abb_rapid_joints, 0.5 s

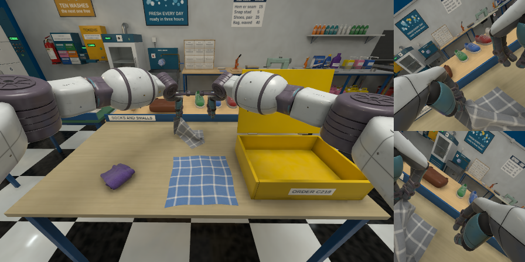R joints 124 23 -93 61 63 -54 44, 1049 -93 146, 12 0 -99, 99 7 12, 7, tips 20 44 153, 35 71 155, 8 72 155. L joints 129 23 -105 61 -108 48 -135, 1048 104 143, 11 -1 -99, -99 7 -11, 0, tips 21 -46 154, 32 -60 154, 10 -62 155. Torso joints 368. Base. Head 0 32. Camera 246 -1 520, 85 0 -52, 0 -100 0
T_ROB_R: MoveAbsJ [123.7,22.8,-93.4,60.9,63.5,-54.1,44.0], vmax, fine, tool0;
T_ROB_R: g_MoveTo 7.2;
T_ROB_R: Set_thumb [20.3,44.2,152.8];
T_ROB_R: Set_index [35.3,71.2,154.8];
T_ROB_R: Set_middle [8.2,72.5,155.1];
T_ROB_L: MoveAbsJ [129.2,23.0,-104.9,60.9,-107.8,48.4,-134.6], vmax, fine, tool0;
T_ROB_L: g_MoveTo 0.0;
T_ROB_L: Set_thumb [21.4,-46.0,154.2];
T_ROB_L: Set_index [32.3,-60.1,154.2];
T_ROB_L: Set_middle [10.1,-61.6,155.0];
Set_torso [367.9];
Set_base [0.0,0.0,0.0];
Set_head [-0.1,31.5];

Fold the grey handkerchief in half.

T_ROB_R: MoveAbsJ [121.1,20.3,-93.8,64.9,63.1,-57.6,48.2], vmax, fine, tool0;
T_ROB_R: g_MoveTo 51.5;
T_ROB_R: Set_thumb [20.3,21.8,153.3];
T_ROB_R: Set_index [34.2,93.2,154.7];
T_ROB_R: Set_middle [8.2,93.4,154.8];
T_ROB_L: MoveAbsJ [127.1,28.6,-104.4,65.1,-103.2,48.7,-141.9], vmax, fine, tool0;
T_ROB_L: Set_thumb [24.3,-74.0,143.6];
T_ROB_L: Set_index [29.7,-49.3,149.6];
T_ROB_L: Set_middle [7.4,-49.3,148.4];
Set_torso [366.9];
Set_base [0.1,0.0,0.0];
